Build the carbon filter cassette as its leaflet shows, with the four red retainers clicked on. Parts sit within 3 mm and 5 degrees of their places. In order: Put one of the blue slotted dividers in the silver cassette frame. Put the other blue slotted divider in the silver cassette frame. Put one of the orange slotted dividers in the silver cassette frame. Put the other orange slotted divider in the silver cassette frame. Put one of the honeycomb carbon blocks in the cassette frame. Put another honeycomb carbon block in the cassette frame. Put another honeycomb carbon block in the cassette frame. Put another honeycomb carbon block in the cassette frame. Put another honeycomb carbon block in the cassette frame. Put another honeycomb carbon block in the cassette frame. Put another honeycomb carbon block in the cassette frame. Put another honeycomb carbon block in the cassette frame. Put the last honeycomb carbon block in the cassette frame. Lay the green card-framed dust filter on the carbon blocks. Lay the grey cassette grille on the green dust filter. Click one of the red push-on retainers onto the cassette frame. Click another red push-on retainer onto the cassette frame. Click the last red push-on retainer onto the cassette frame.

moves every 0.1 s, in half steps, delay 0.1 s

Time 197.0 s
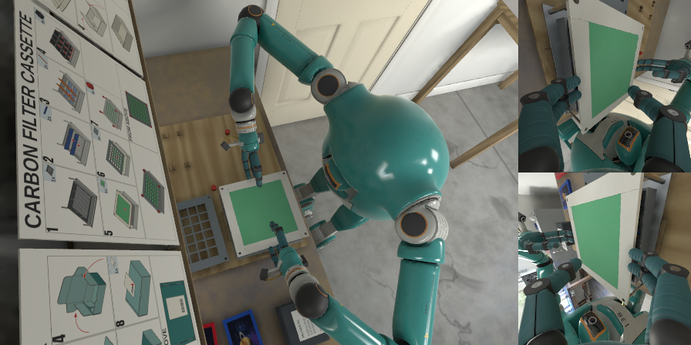C565 R523717343524564427481577562067t500458646i512542646m488542647e515675460 L535718298477564573481423562068t500543645i512458646m488458646e612704223

Ri500493500m500493500
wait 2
R502502496495500502500 L501502509
R503504497 L502506510501500503500
R503510497 L502510510
R504514495497500501500i500493500m500492499 L501514509
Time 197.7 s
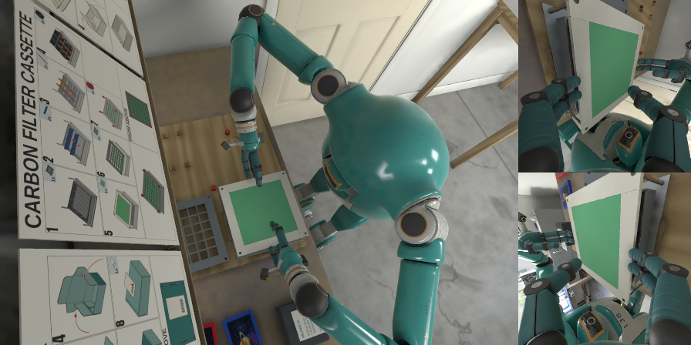C565 R523718343524564427481577561067t500458646i512542646m488542647e515675461 L536718298476565573482424562067t500543645i512458646m488458647e613704223

R502516494 L499516508
R502516494 L500516506
R502516494 L500518506
R502518494 L500518506
R502518494 L498518506m500507500
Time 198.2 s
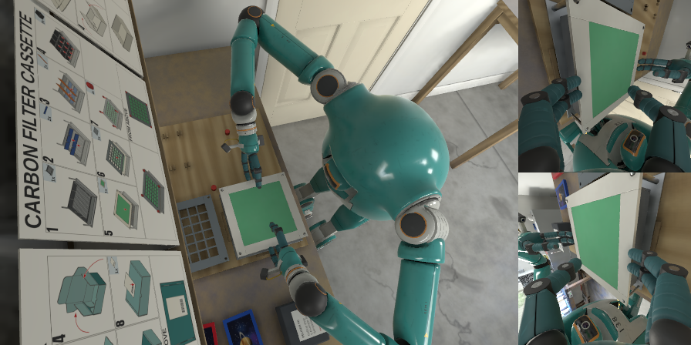C565 R523722343523564427480576561066t500458646i512541647m488541647e515677461 L536723298476565572482424562067t500543645i512459647m488459647e614706223

R502516494 L498516506
L500510506
R502502494
Ri500495501
R503500493m500494500
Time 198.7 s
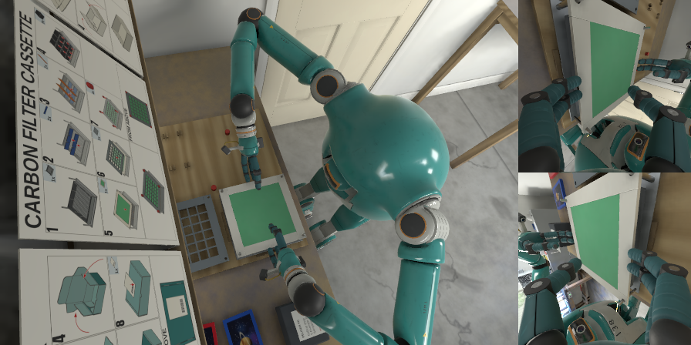C565 R523725343523564427480576561066t500458646i512541646m488541646e515678461 L536726298476565572482424562067t500543645i512459646m488459647e614708223

Lm500506500
Ri500495500
Li500505501
hold
R502500496 L498500504
R494498510 L500500489
R477496523i500496500m500495500 L497498471i500504500m500505500
R448496515i500501500m500501500 L470496457i500499499m500499500
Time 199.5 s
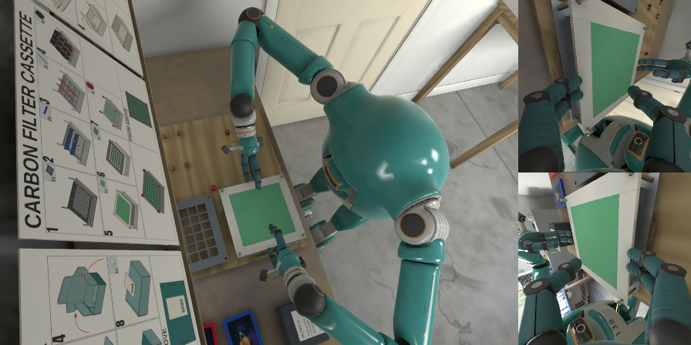C565 R522725344523564427480577561063t500458646i512538647m488538647e516678461 L536726297476564573482424562064t500543645i512462647m488462647e615707223

R422496495499498497500i500504500m500504500 L438496457502498501500i500496499m500495500
R405498479499496497500m500505500 L416498463
R401498473e462534456 L407496468500498500500i500497500
R399498471502498501500 L406494471500496500500m500498500
R401498472502498501500 L407496469
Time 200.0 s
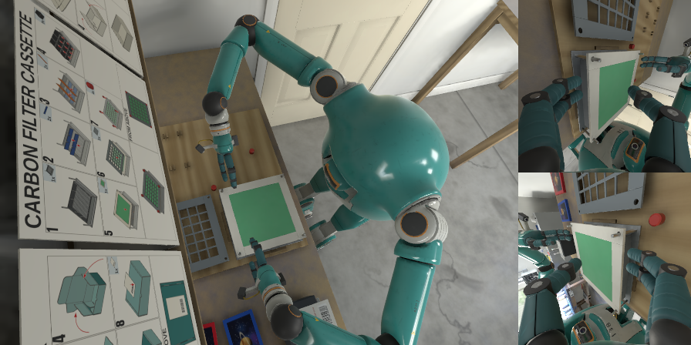C565 R504724343525563426480578560065t500458646i512540647m488540647e511683457 L522725288475563573482423561066t500543645i512460646m488460647e604709226

R399498471500498500500 L405496469500496500500
R399496471499498502500 L406494471500496500500
R400496469 L406494471498496499500
R402498470 L408498470498496499500
R415508475502500501500 L420506473500496500500
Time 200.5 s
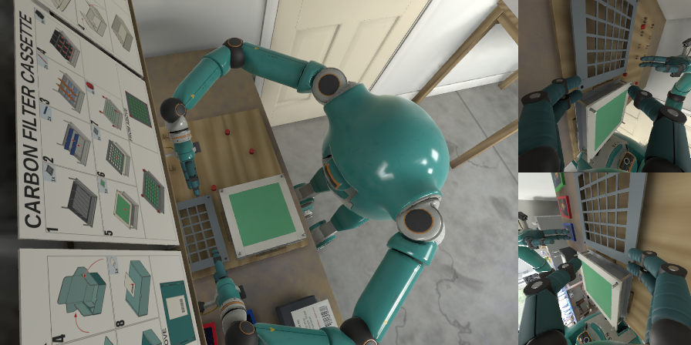C565 R475724334528563427479578559066t500458646i512541647m488541646e501691438 L494724279474563573479423560067t500543645i512459647m488459647e582705236

R430516481502498501500 L435516479500496500500
R457522489 L460522486
R478522495 L482520492
L493512497
R498504499
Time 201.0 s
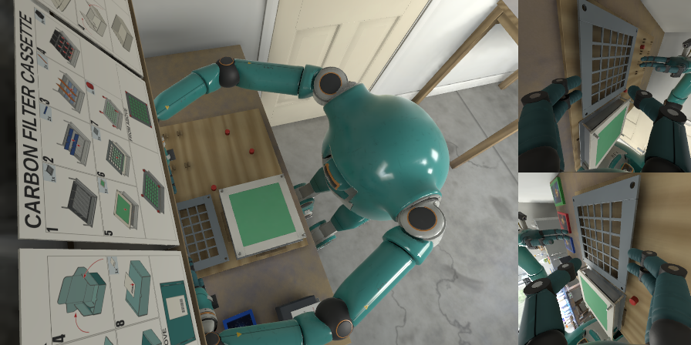C565 R459728330529563428478578559066t500458646i512541647m488541646e497695423 L479728274473564572478423560067t500543645i512459647m488459647e568700246

L500500500
hold
hold
hold
hold
R503508499500502500500 L498508506
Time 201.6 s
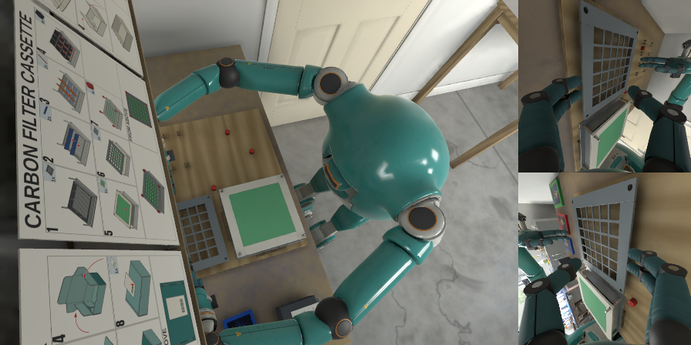C565 R459729329528563428478578559066t500458646i512541647m488541646e497695423 L479728274473564572478423560067t500543645i512459647m488459647e568700246

R508516497 L496518509500502500500
R513526495498504499500e503506514 L496528516500504500500
R515530491498506499500e505508515 L494530519499504502500
R512524488 L493526521
R509514484499502502500 L492516518500502500500
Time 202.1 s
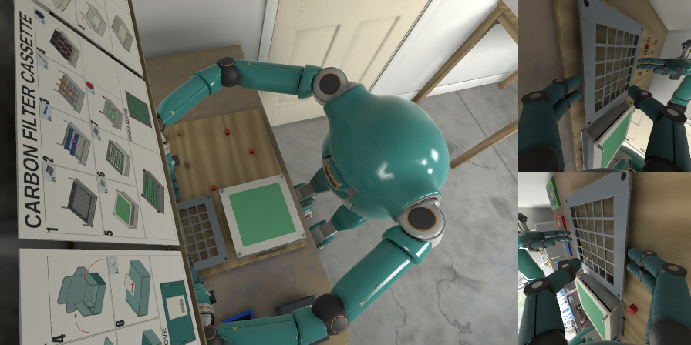C565 R462734328526563426480578559066t500458646i512541647m488541646e498696426 L478734278474564572480423561067t500543645i512459647m488459647e567702248

R508508486 L495510513
R505502489 L495502511
R504500491 L498502510
R504500491 L498500510
R503494493 L499494508
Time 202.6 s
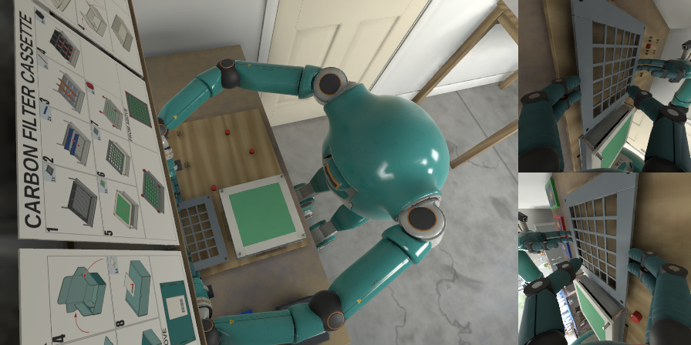C565 R463736325525563426480578560067t500458646i512542647m488542646e498698425 L476735281475564573480423561068t500543645i512458647m488458647e565703250

R502486494i500499500 L500486506
R502468494 L498468506i500502500m500503500
R503450497 L500450504i500503500
R512430498i500496500m500497501 L510430508i500504500m500504500
R525424502498500499500m500496501 L523424512m500505500
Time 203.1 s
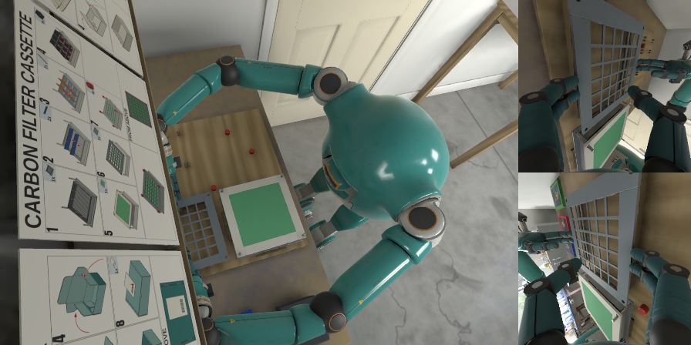C565 R463728325525563427480577560069t500458646i512544647m488544646e497695425 L477728281475564572480423561070t500543645i512456647m488456647e565700249

R554446512i500495500m500495500 L551446519i500505500
R583476520m500494500 L578476526502502501500m500506500
R595494522i500494500m500494500 L591494532i500505500
R597494523498500499500m500494500 L593496532i500505500m500506500
R597496523 L593496532i500506500
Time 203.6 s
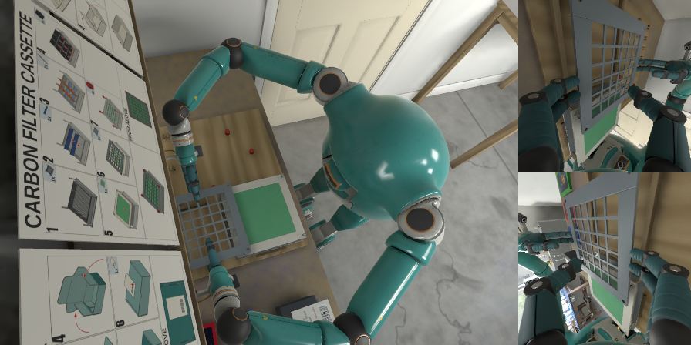C565 R481718330524564427480577560069t500458646i512543647m488544647e501688438 L494719286475565572480424562069t500543645i512457646m488456647e578702237

R597496523497500497500i500494500m500493500e530474558 L593496532m500507500
R597498523 L593498532502504501500i500506500
R597498521498500499500 L593498532m500507500
R597498521498500499500i500494500 L592498534i500506500m500507500
R595496522m500493500 L590498533m500507500
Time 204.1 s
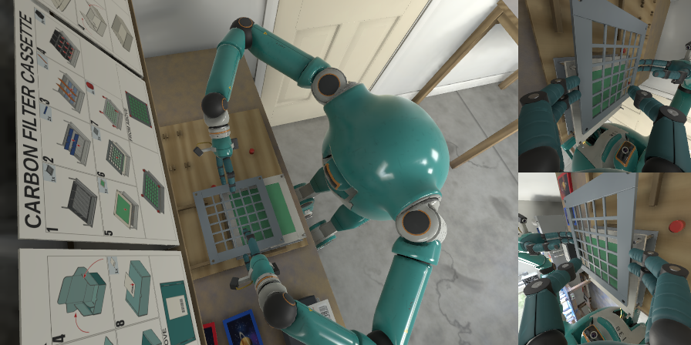C565 R506718338523564427481577561068t500458646i512543647m488543647e509681453 L519718293475565572481424562068t500543645i512457646m488457647e598705227

R581496519 L576498530i500507500m500508500
R564498512i500493499m500493499 L559500525
R540504504496500498500m500492499 L536504517
R520506500 L519506512
Rm500493500
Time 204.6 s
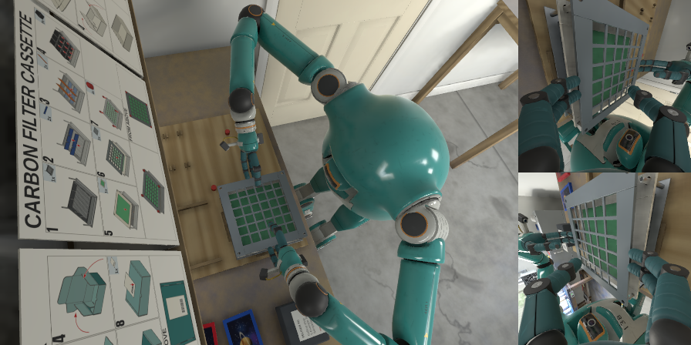C565 R522718343523564427481577561067t500458646i512541646m488541646e515675460 L535719298475565572481424562068t500543645i512458646m488457647e612704223

R504502495 Lm500509499
Li500507500
Ri500495501
R503498493
Rm500494501 Lm500507500
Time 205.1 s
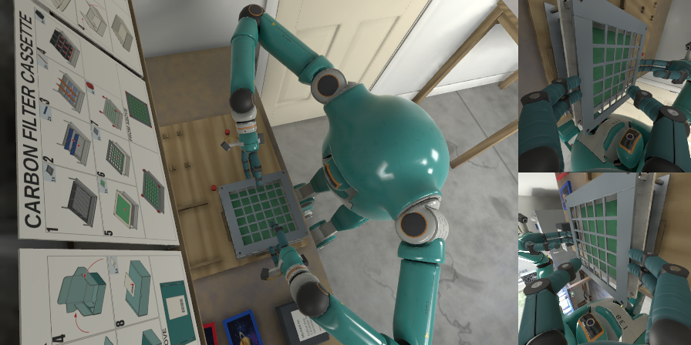C565 R522719343523564427481577561067t500458646i512542646m488541646e515675461 L536719298476565572481424562067t500543645i512459646m488459646e613704223

hold
hold
hold
L499500508m500507501
R503502497 L500502511502502501500i500506501
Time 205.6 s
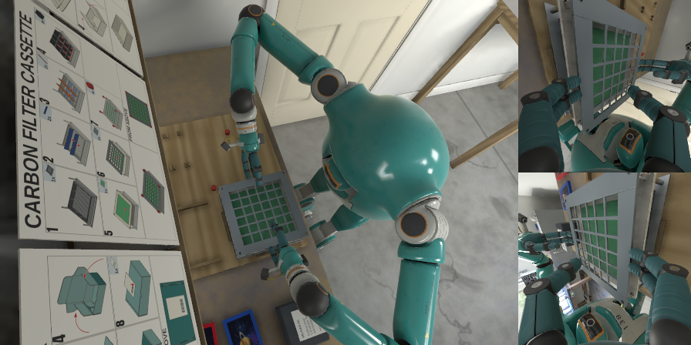C565 R522718343523564427481577561068t500458646i512542647m488542647e515675461 L536719298476565572481424562067t500543645i512459646m488459646e613704223

R505506498i500493500m500492500 L500504511
R505510498 L500508511
R504514495 L501516509504502502500i500507500
R502518494m500492500 L499518508
R502518494 L499516508
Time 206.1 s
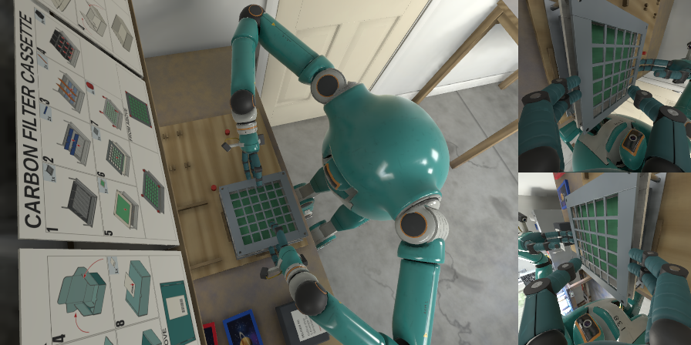C565 R523721344523564427481577561067t500458646i512542647m488542647e516676461 L536722299477565572482424563068t500543645i512458647m488458647e613706223

R502514494 L499514508m500508499
R503512493i500493500 L499512508i500507499
R503510493 L499510508
R500508494 L499508508
Lm500506500
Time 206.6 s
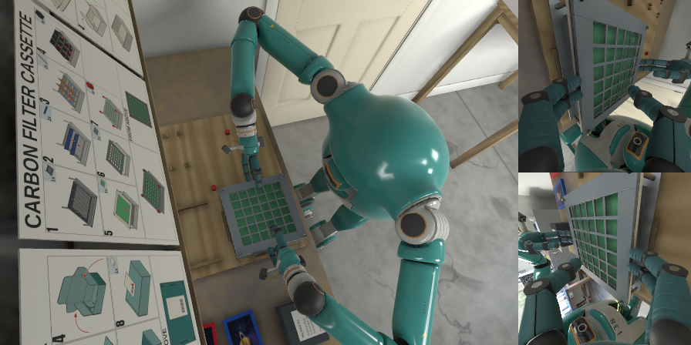C565 R523725344523564427481577561067t500458646i512542647m488541647e515678461 L536725299477565572482424563066t500543645i512460646m488460646e614707223

Rm500493500
Li500504500
Li500503501m500504501
Ri500494499 Lm500503501
Rm500495500
Li500502501m500503501
Ri500495500 Lm500502501
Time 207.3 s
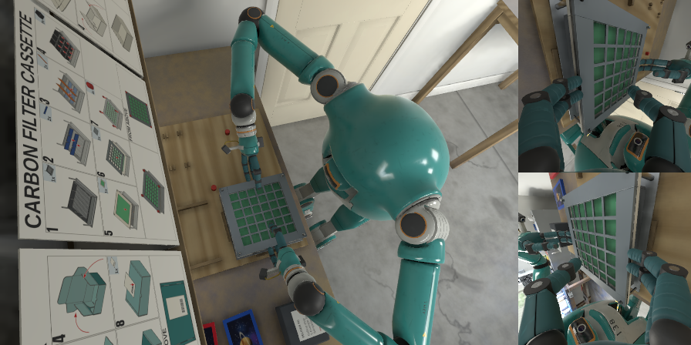C565 R523725344523564427481577561065t500458646i512540646m488540646e515678461 L536725299477565572482424563065t500543645i512460646m488460646e614707223

R502500494t500504500i500497501m500497501 L499504508
R495498511496500500500t500512500i500499501m500499501 L502504501i500501501m500502501
R484498528497498501500t500512500i500499501 L504502491
R460502529505490509500t500512500i500501500m500501500 L509498480502500501500m500500501
R437504517513480516500t500501499i500497499m500497499 L513494469498500499500i500498500m500498500
R423506507516476518500t500504498i500492499m500492499e466518466 L518490462494500498500i500498499m500497499
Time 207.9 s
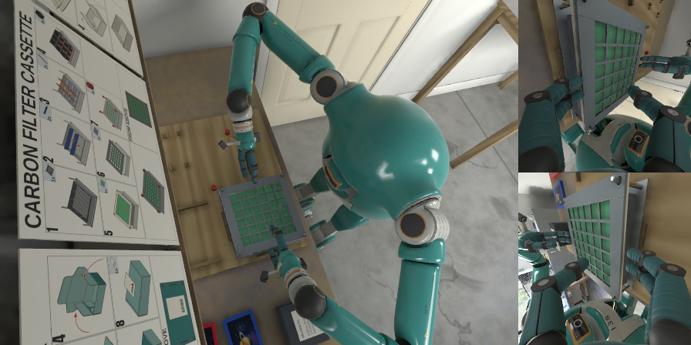C565 R519725348524565428477576561053t500470646i512540647m488539647e518676463 L537725297477565573482424562064t500543645i512461647m488462647e616707223

R420510504518474518500t500505500i500493500m500493500e461520458 L522488464493500497500i500498499
R421510502519474521500t500504500i500488500m500488500e461518453 L525484467490500498500
R421508502519474523500t500503501i500489500m500489500 L526482470488500497500i500499500
R421508502519474523500t500504499i500496499m500496499 L527482468486500496500
R421512502519474521500t500501500i500498500m500498500 L527484468488500497500
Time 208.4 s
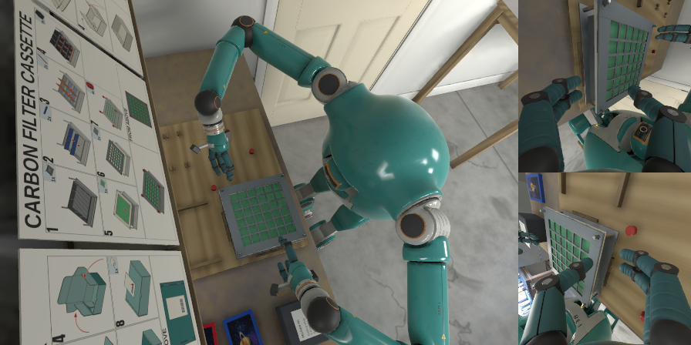C565 R497728349525580445449559562035t500475645i512527646m488527646e508681452 L543721287478571567480429568067t500543645i512459646m488459646e623699221

R423508502518476525500t500502500i500498500m500498500 L527482468488500497500
R429508503516478528500t500506498i500494499m500494499 L526482470488498497500
R438508502514480530500t500500501i500500501m500500501 L526482470488498497500
R445508503511482531500t500503499i500497499m500497499 L526482470486500496500
R446506504510484532500t500496501i500500501m500501501 L524482469486500496500
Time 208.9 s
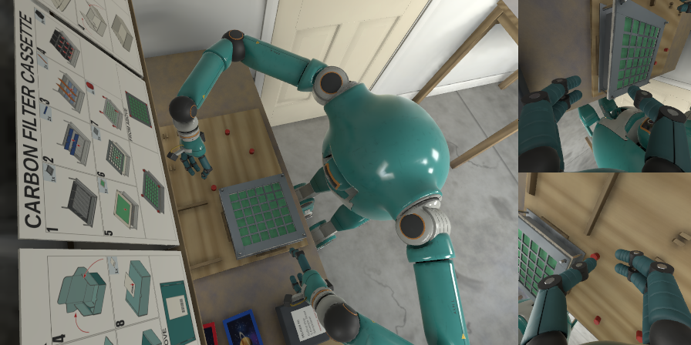C565 R478731350516591463424535555026t500480644i512523646m488522646e502683439 L550717278479578558478438575067t500543645i512459647m488459646e631689219

R445506503509484534500 L526482470488500497500
R445508501509484534500 L526482470488500497500
R445508501512484533500 L526482470488500497500
R441508501515484532500 L524482469488500497500
R438508502515484530500 L524484469489500495500
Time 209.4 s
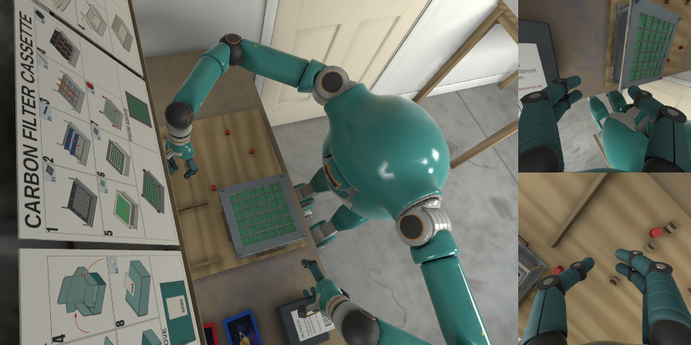C565 R462733351492596472410505544030t500476645i512523647m488524647e500682435 L557712269481585548476448582067t500543645i512459647m488459646e638679220

R432510502520482526500 L527484468489500495500
R427510504523482518500 L527482468488500497500
R430516501524482506500 L525482471486500496500
R439520500525484493500 L525482471486500496500
R465518501518492484500 L521486472490500498500
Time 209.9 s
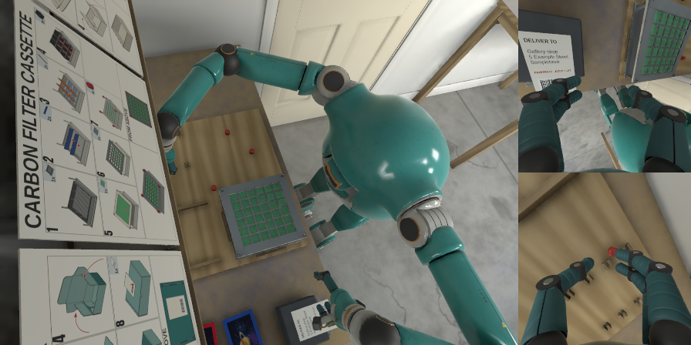C565 R443737352478597487405482526030t500476645i512523647m488524647e496683423 L564708261483591538474459587067t500543645i512459647m488459646e645669223

R487510499510498480500 L519488475492498499500
R498504499507500483500 L515490485492498499500
R500500500503500488500 L508494490494500498500
hold
L501500498
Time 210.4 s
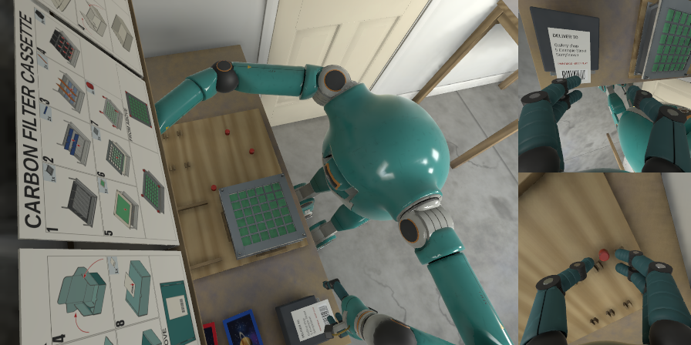C565 R439740352493600496402494521030t500476645i512523647m488524647e495684409 L568705255484594531473466590067t500543645i512459647m488459646e647674222

hold
hold
hold
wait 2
R500508500502500496500t500504501i500495500m500494500
R498514499502500494500
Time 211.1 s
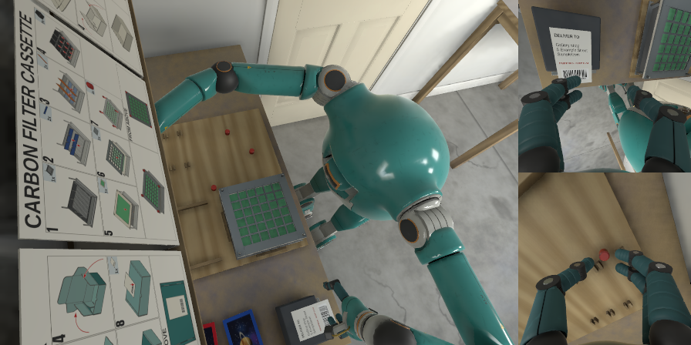C565 R439740352493600496402494521030t500476645i512523647m488524647e495684409 L569705255485594531473466590067t500543645i512459647m488459646e647674222

R499522497504500491500t500505500i500494500m500494500
R500526496505500489500t500506500i500494500m500494500
R499522497504500491500t500506500i500494500m500494500
R498512499502500494500t500506500i500494500m500494500
R500504500t500506500i500494500m500494500
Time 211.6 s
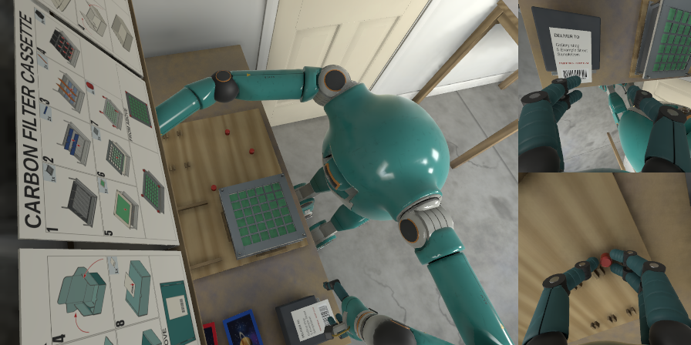C565 R439745351502600499402502521014t500484646i512515647m488515647e495686401 L569705255485594531473466590067t500543645i512459647m488459646e647674222

R500502500t500501500i500494500m500499500
Rt500512495i500491496m500491496
Rt500523487i500483491m500482491
Rt500527484i500480489m500479489
R500500500t500526485m500480490
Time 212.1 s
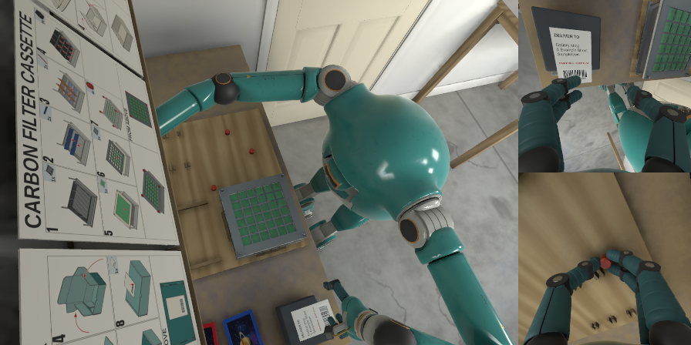C565 R439746351502600499402502521007t500487645i512510646m488511646e495686400 L569705255485594531473466590067t500543645i512459647m488459646e647674222

R500492500498500506500m500479490
R502484501496500514500t500526486i500480490m500478490
R503484503493500521500t500526485m500478489
R504488502490500528500
R504492502490500535500t500527484i500479489m500477488
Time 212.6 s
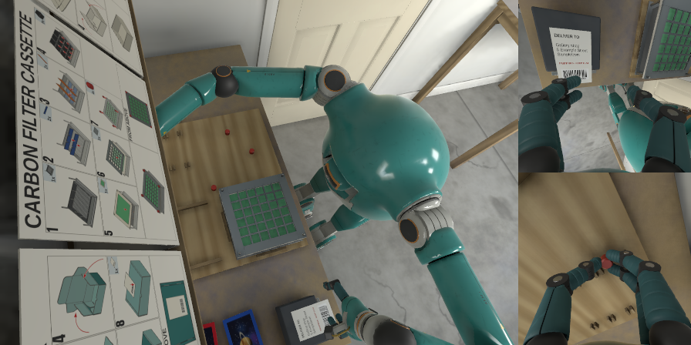C565 R439743351493600497402494521005t500488645i512510646m488511646e495685408 L569705255485594531473466590067t500543645i512459647m488459646e647674222

R506490500490500535500i500478489m500476488
R506480500490500535500t500528483i500478488
R506464500488500534500
R510436496489502530500e510468543
R521416487490506524500
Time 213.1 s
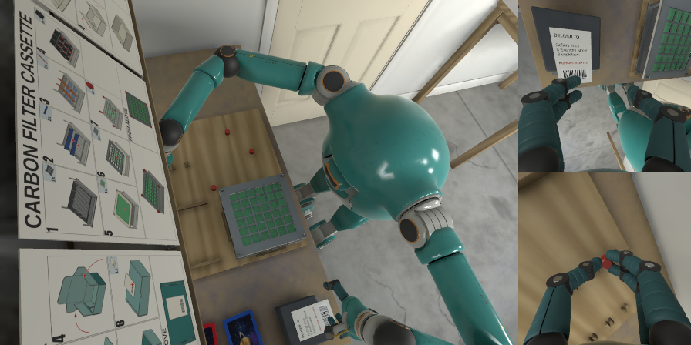C565 R440738351461591487410465524005t500489644i512510646m488511646e497683426 L569705255485594531473466590067t500543645i512459647m488459646e647674222

R543434464491514507500
R561468443491522490500
R569492434494526478500
R569496434496528474500
R568498435498528473500
